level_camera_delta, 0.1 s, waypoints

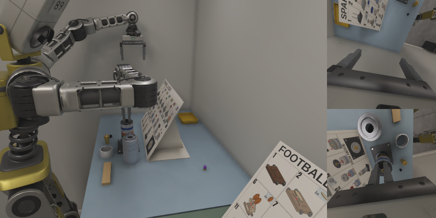R -163 376 876, 0 100 0, -98 0 -18, 12. L -169 156 1222, 0 100 0, -97 0 -24, 110. Base. Camera 1397, 0 35 93, 100 -1 0

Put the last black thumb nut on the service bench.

R501500500500501500489 L499500500500501500500 B500500500
